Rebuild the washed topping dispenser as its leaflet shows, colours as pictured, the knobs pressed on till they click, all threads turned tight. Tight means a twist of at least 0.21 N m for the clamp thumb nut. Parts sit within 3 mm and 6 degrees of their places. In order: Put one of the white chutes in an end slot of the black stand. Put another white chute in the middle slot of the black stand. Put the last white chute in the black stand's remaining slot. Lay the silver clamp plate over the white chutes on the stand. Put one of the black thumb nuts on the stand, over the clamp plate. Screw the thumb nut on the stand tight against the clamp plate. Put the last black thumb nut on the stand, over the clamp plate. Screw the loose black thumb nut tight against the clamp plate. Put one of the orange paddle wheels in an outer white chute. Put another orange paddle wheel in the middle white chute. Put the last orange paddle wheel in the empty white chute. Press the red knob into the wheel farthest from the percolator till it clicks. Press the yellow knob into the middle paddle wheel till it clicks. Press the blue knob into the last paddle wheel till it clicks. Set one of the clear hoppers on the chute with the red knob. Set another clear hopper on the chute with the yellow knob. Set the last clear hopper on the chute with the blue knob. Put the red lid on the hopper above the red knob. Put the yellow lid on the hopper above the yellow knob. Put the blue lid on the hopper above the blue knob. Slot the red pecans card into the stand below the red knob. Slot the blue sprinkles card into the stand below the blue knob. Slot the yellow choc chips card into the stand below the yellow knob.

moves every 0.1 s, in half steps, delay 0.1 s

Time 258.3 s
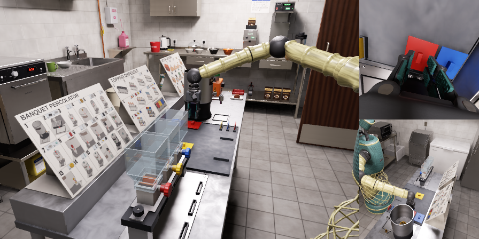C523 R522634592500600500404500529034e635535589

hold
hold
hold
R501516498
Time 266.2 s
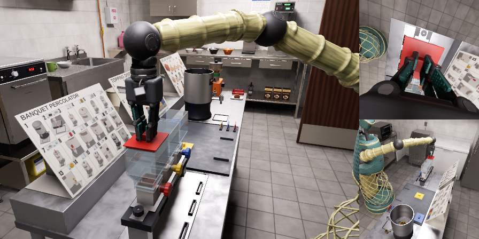C523 R479572396500600500404500529015e575509469

hold
hold
hold
R500500500500500500515
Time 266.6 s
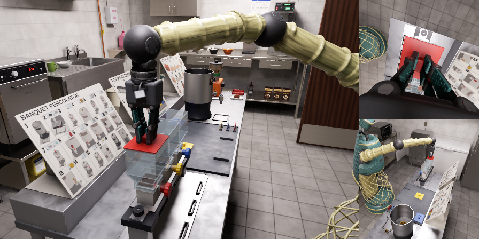C523 R479573396500600500404500529015e575509469

hold
hold
hold
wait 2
R500486500
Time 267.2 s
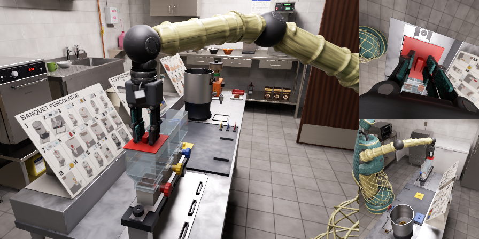C523 R479573396500600500404500529031e575509469

R500470500
R502450501e505488495
R502436501e506486491
R501416504500502500500
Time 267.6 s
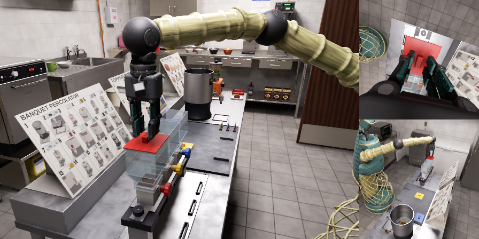C523 R479566397500600500404500529031e576507468

R502406509500504500500
R506410522500508500500
R510428538500514500500
R511452559501520498500e516468546
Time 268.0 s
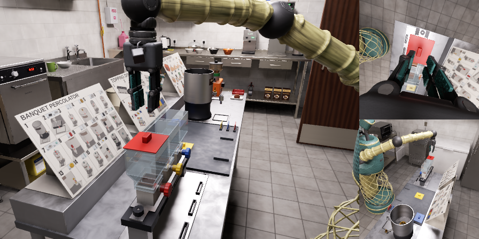C523 R479547400499600500406499533031e580499468

R513474572501524498500e517470567
R516502585500530500500e517470588
R520522593500534500500e521474599
R521536597498536499500
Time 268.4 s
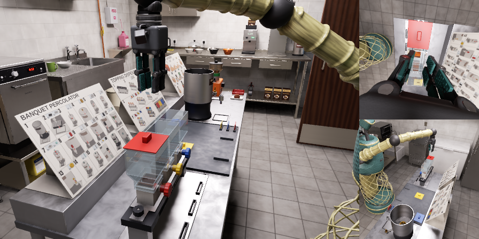C523 R483544416499600500414499551031e584492485

R521542597499534498504
R521546597501534498500
R522546595500534500500e525490582
R520546595500534500500e524498579
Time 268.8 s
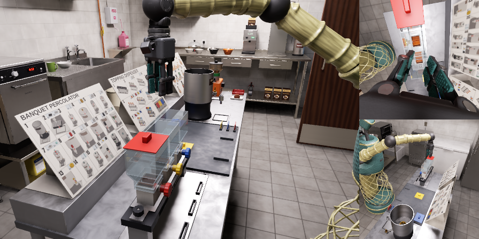C523 R487553437499600500430500572035e589489504

R519546596501534498500e525500575
R520546595501534498500e527498569
R520544593500534500500e528498566
R522544595500534500500e530500564
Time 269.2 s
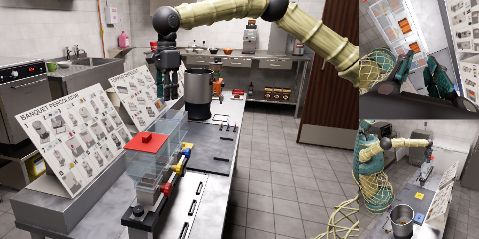C523 R491562455500600500448500586035e593489516

R522546595501534498500e529502560
R520548595501536498500e528504557
R520546595500536500500e528504555
R521546597500536500500e529504554
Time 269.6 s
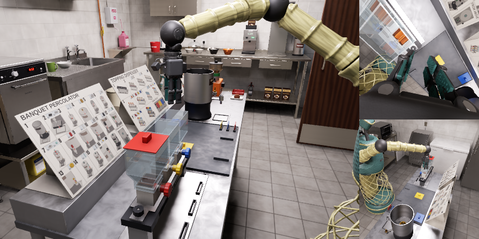C523 R495572476500600500472500596035e600489530

R522546595500534500500e528506549
R520546595500534500500e527508547
R520550593501534498500e525512546
R517554588502532499500e520516541
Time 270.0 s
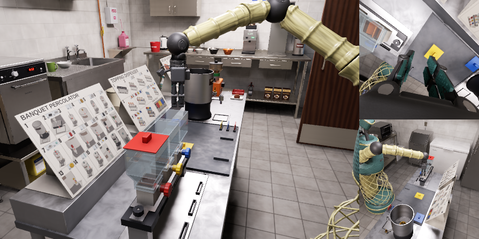C523 R500584499500600499502501600035e607491544

R517564581502530501500
R514572568500524500500
R511578557500520500500
R510590540500514500500e490536520
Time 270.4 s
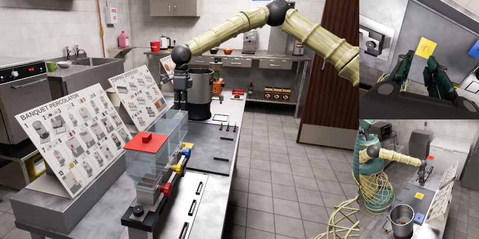C523 R503596515500600500520500598035e609495549

R507596527502510501500e485542517
R504596516502506501500e479544509
R502592509e477540502
R501582502500502500500e477538500
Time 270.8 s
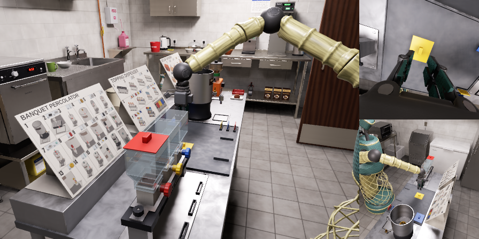C523 R504617521500600500528500596035e606503553

R500568500e480532499
R501550498e486524498
R501534498
R501520498
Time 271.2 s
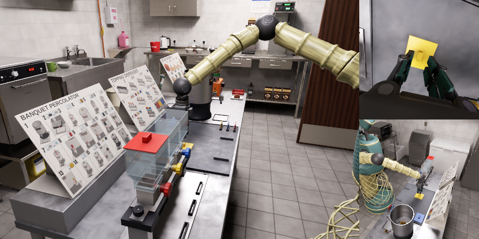C523 R504633522501600500529500596035e601511552

R500508500
R500504500
hold
R501500498
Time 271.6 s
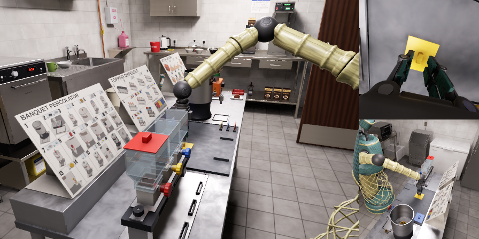C523 R504635522500600500529500596035e601512552

hold
R501502498
R500516500
R499532502
R499542502
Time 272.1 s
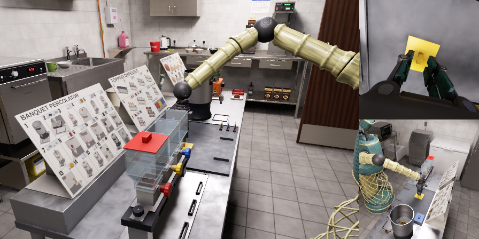C523 R504637522500600500529500596035e600514552

R500538500e489524501
R500528500
R500518500
R501508498
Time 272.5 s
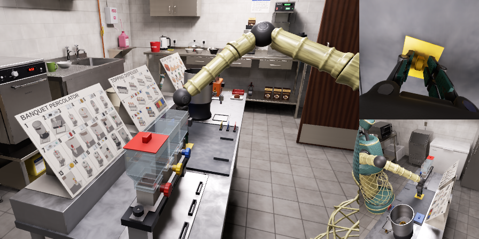C523 R504644522500600500529500596035e598517552

hold
hold
R500498500500500500473
hold
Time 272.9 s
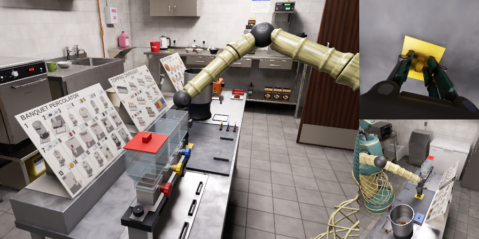C523 R504645522500600500529500596034e598518552

hold
hold
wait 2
R500486500
R500470500
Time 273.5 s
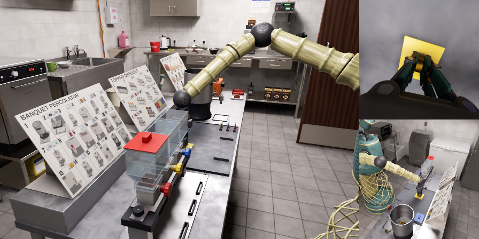C523 R504645522500600500529500596015e598517552

R501448498
R501434498e521468506
R501414498e527460507
R500402500e530452504
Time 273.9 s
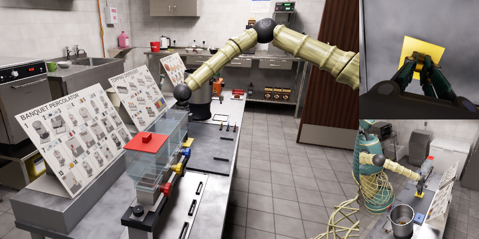C523 R504634522500600500529500596015e602510553

R500390500e532448503
R501388498e532452503
R501388498e531452500
R501392498e528454495
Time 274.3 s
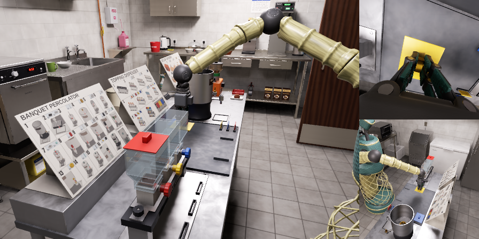C523 R504610522500600500529500596015e609499553

R500392494500496500500e525458492
R498392485500494500500e522460489
R495398474501490498500e513464483
R492410461501484498500e504470476
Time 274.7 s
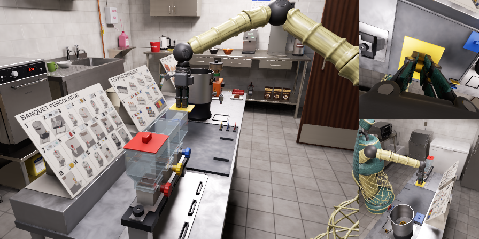C523 R504587520500600500526500596015e614490551

R488426445500478500500e497476472
R489440435500472500500e490482470
R488454424500466500500e480490468
R485466419500464500500e476496466
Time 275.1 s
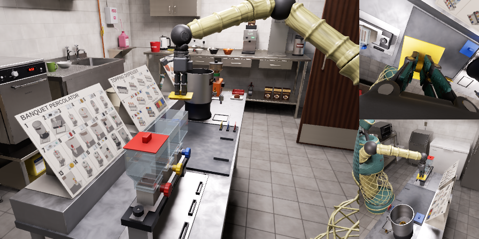C523 R502572508500600500508500600015e612486545

R484478415500462500500e473500463
R485484417500462500500e471502463
R485486417500462500500e472504465
R487486420500464500500
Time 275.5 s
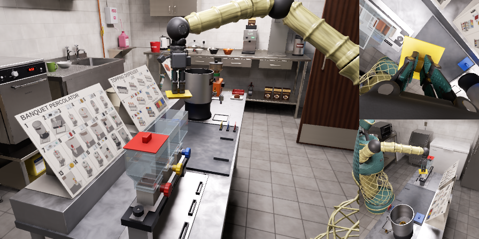C523 R499567490500600501480500598015e606486536

R487486420500462500500
R487486420498462499500
R486486422498462501500e471510463
R484486421499462502500e471512463
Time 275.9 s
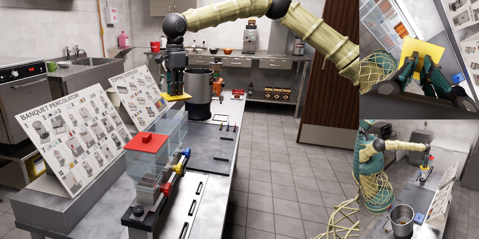C523 R496564473501600500453500589015e600487528

R486486422500464500500e470510457
R487486420500464500500e470508452
R485486417500462500500e472510451
R485486419499462502500e472512451
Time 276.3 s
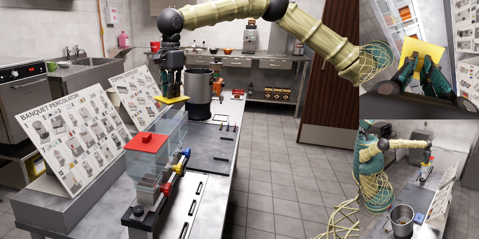C523 R493562458501600500433500575015e595489520

R485486419499462502500e473512447
R487488418500462500500e472514445
R487496420500464500500e472518445
R486508424500468500500e474522449
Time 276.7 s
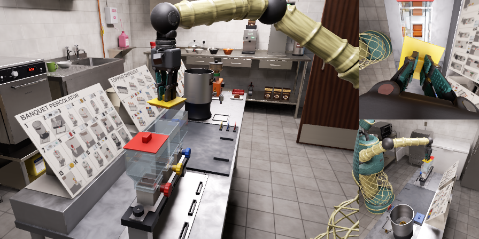C523 R490559438501600500413500549015e587493505

R488518437500474500500
R491524450499478502500
R495526464498484501500
R498526477500490500500
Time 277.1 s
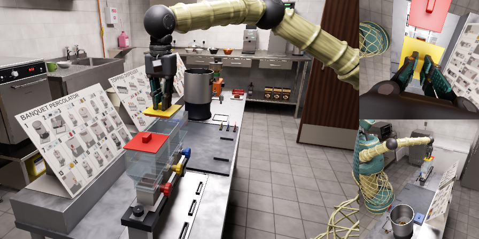C523 R487562427500600501406500534015e583496498

R499520489500496500500
R499514496
hold
hold
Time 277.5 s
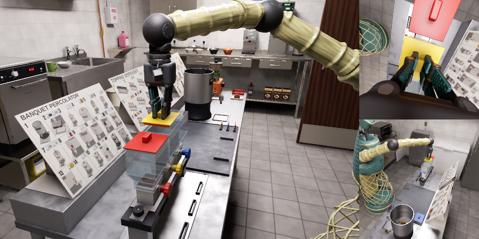C523 R487567423500600500404500529015e582499496

hold
hold
hold
R500500500
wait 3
R500508500
R499516498
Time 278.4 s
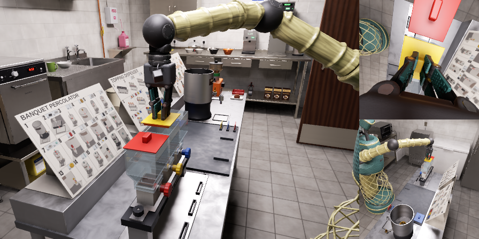C523 R487567423500600500404500529015e582499496

R499520498
R500518500
R502516501
R500514500
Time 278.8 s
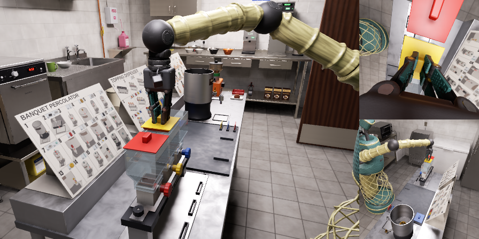C523 R487571423501600500404500529015e581500496

hold
R501502498
hold
hold
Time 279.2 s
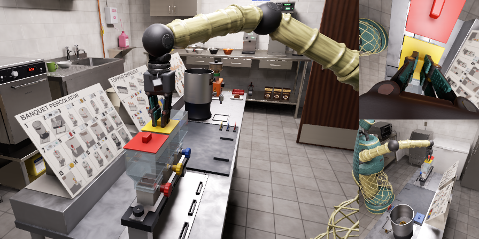C523 R487573423500600500404500529015e581500496

R500500500500500500515
hold
hold
hold
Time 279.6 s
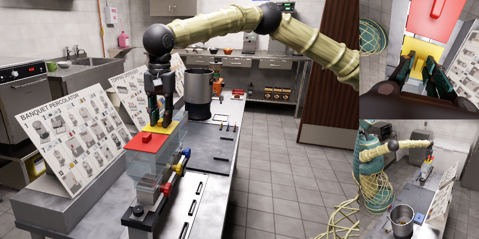C523 R487573423500600500404500529031e581500496

hold
hold
R500486500e501500504
R501470502e503494503
R501456511e511486507
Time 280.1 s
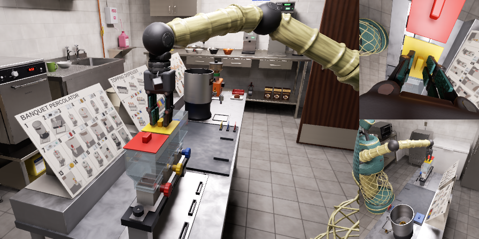C523 R487570423500600500404500529031e581500497

R502448521
R503446536
R504450553
R505470572
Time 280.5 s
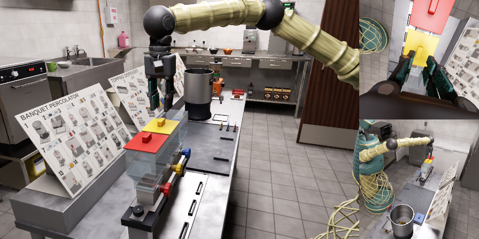C523 R487559431500600500404500529031e585495501

R505492586e520496564
R505514595e521508576
R506530601e520512578
R507540602e521514574
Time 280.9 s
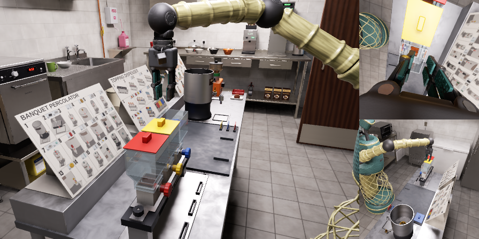C523 R488561451500600500404500529031e589496516

R507542602e524516573
R508542600500500500500e523518568
R506542601500500500504e523518567
R507544602e524520565
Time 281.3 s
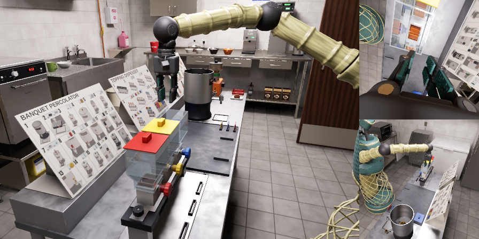C523 R489569470500600500404500529031e593498528

R506542599e523522560
R508542600e523524558
R506540599e524526556
R507542602e524526554
